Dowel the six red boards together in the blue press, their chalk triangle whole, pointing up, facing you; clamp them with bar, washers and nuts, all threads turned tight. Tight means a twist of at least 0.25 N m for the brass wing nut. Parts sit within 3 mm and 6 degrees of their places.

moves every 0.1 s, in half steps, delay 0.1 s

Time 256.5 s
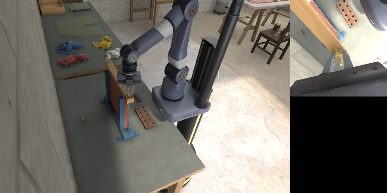C542 R488668443500600500600500505034e550570486

R500498500
R500496500
R501494503
R502494501
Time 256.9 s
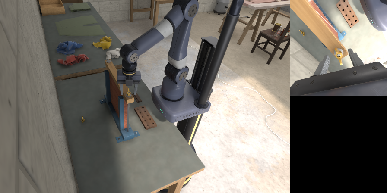C542 R488668442500600500600500505058e550570486

R497492483500492500500
R487492465500482500500
R466496456500472500500
R447498461500466500500
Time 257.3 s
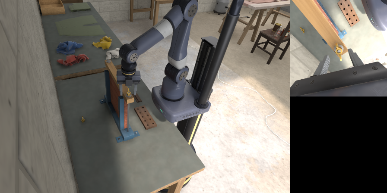C542 R486666438500600500599500515058e546570483

R439498487500464500500
R445498514499462502500
R469500540499462502500
R497500553499462502500
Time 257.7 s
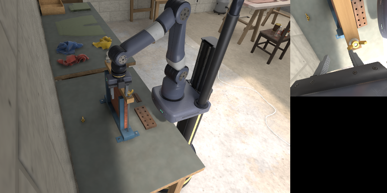C542 R475667436500600500591500541058e540572480

R530500549500462500500
R557500530500462500500
R569500500502462501500
R568500473500462500500
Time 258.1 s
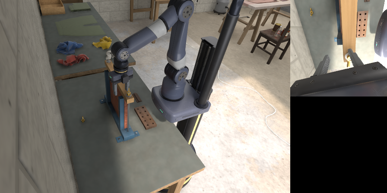C542 R482667444499600499576501565057e549570486

R545500446501462498500
R516500432501462498500
R483500439501464498500
R460500459498464499500
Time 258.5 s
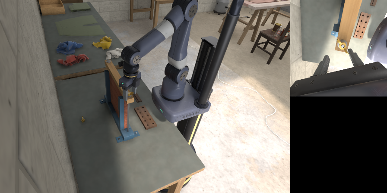C542 R490667432500600500554500584058e546570482

R447498489497462501500
R451500520499462502500
R474500547500462500500
R504500560500462500500
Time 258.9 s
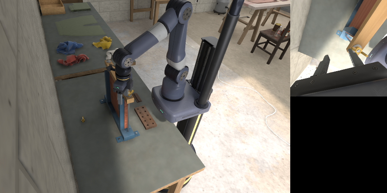C542 R480667431500600500529500596057e542571480

R538500556500462500500
R562500541500462500500
R571500508502462501500
R569500478502462501500
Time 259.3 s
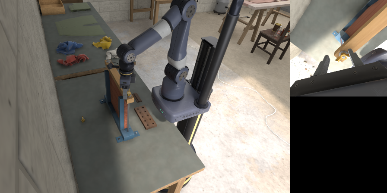C542 R489667441500600499500501600058e552570487

R545500453501464498500
R517500442501464498500
R483500449498464499500
R461498468498462499500
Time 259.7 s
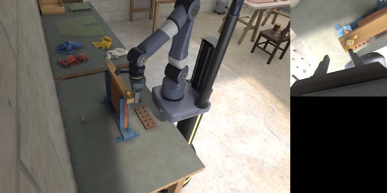C542 R496667431499600500472499596058e550570484

R450498500500462500500
R451500530500462500500
R476500558500462500500
R504502570499462502500
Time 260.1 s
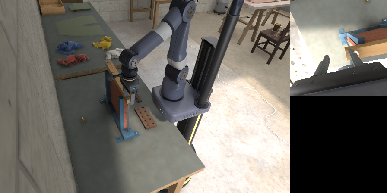C542 R487667433500600500447500584057e547570483

R535500563499462502500
R558500547502462501500
R567500515503464499500
R563500484501464498500
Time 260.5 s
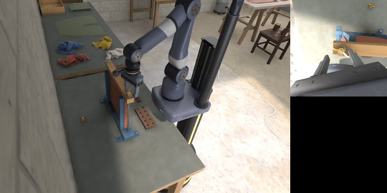C542 R495667444499600499425500566058e557569491

R541500460501464498500
R512500448501462498500
R475500458500462500500
R452500475498462499500
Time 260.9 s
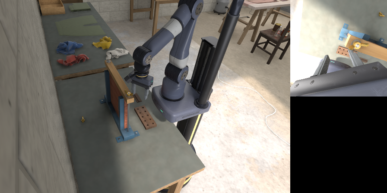C542 R502667435500600500409500542058e554569488

R444500509498464499500
R449500538500462500500
R472500561499462502500
R498500568499464502500
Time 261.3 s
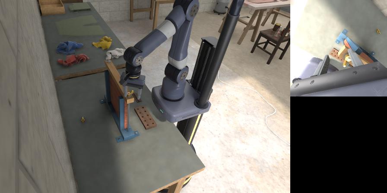C542 R491668439500600500401500515057e551570487

R518500557502470501500
R525500535502478501500
R519500515502488501500
R508500505
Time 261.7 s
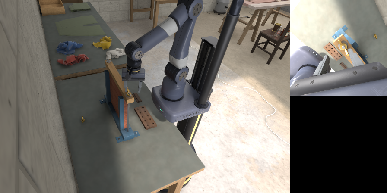C542 R494668448499600499400499495058e558569492

hold
hold
R502494501
R499484502
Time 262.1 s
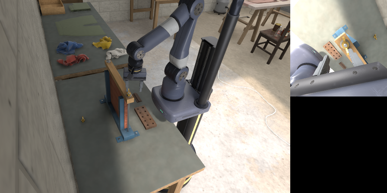C542 R495667449499600500400499494058e558569492

R491472503501500498500
R476468511501498498500
R444476520503498499500
R413490527506496499500
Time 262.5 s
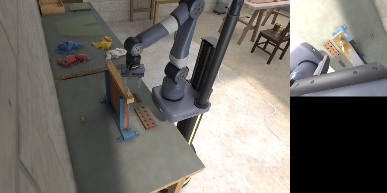C542 R489662451500600501400500493058e556569491

R392512530506494499500
R385534525503494499500
R389554520503496499500
R395572518501496498500
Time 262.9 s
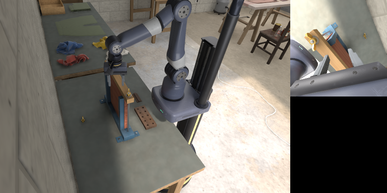C542 R465668456502600504401502489058e535572482

R408584516499496497500
R415594516499496497500
R421598515500496500500
R425600516500496500500
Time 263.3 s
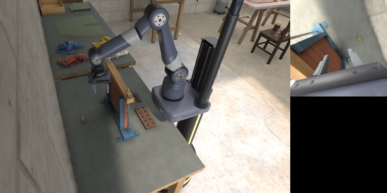C542 R446688460504600504401505486058e512582478

R429604518498496499500
R429608518497496501500
R431606517498496503500
R436608518497496505500
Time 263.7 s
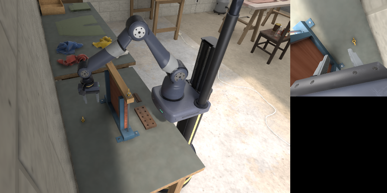C542 R430711464505600503402505483058e492598476

R437610519497496505500
R440606518498496506500
R445602514498496506500
R452594514498496506500
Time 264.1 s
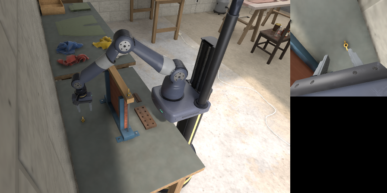C542 R417734468502600501402503480058e478617477

R467576510497498505500
R481556504
R492538502
R497520501
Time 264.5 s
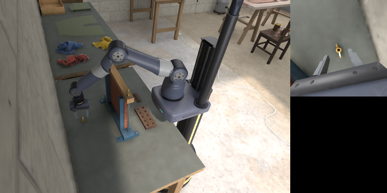C542 R412748469501600500402501479058e472629478

R500506500
hold
R503500499
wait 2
R502498501
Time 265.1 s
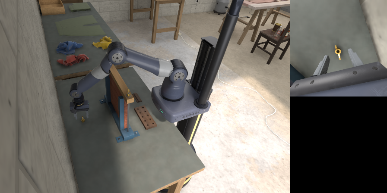C542 R412749469500600500402500479058e472629478

hold
R504496501
hold
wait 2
R502506501500498500480
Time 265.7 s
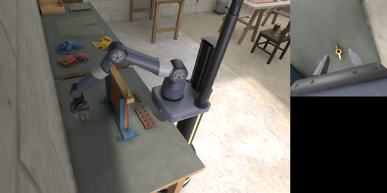C542 R413749469500600500402500479058e472629478

R501514503
R501526503
R502532501
R502528501
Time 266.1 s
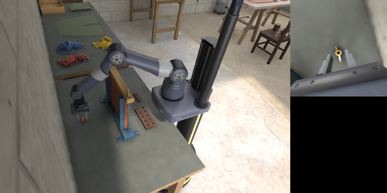C542 R413754469500600500402500478038e471633478

R502520501
R500510500
hold
R502498501
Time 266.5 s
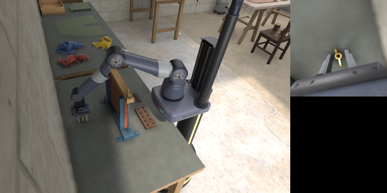C542 R413757469500600500402500478038e470635478

hold
R502498501500502500462
hold
hold
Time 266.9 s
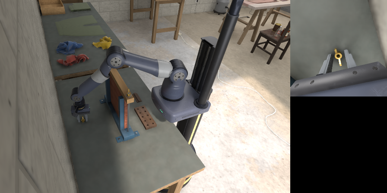C542 R413757469500600500402500479027e470635478

hold
hold
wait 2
R502494501
R502490501
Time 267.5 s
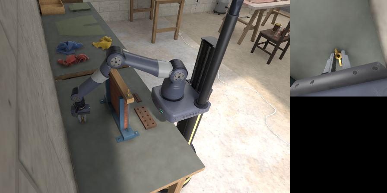C542 R413757469500600500402500479019e470635478

R502482501
R502472501
R502454504500502500500
R506440509500506500500
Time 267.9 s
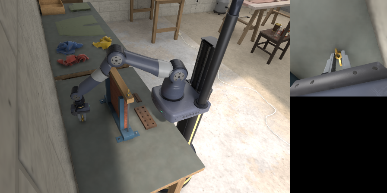C542 R413752469500600500402500479019e471630478

R514424523501516498500
R522414536501524496500
R527402546499530497500
R532396554501532496500
